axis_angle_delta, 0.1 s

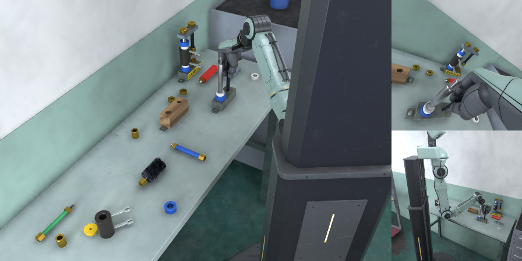R 520 177 119, 1 1 -100, 89 46 1, 1, tips 20 46 148, 31 64 150, 8 68 149, -14 51 67. Base. Camera -738 289 952, 75 1 -66, -1 -100 -3

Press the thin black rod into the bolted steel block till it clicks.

position: -0.1 0.0 -1.1; rotation: 0.92 -0.17 -0.35 0.1; gripper: 0.0; thumb: 0.2 1.8 -0.6; index: -0.2 -0.8 -0.3; middle: -0.1 -0.7 -0.3; ring: 0.0 0.0 0.0
base: 0.0 0.0 0.0
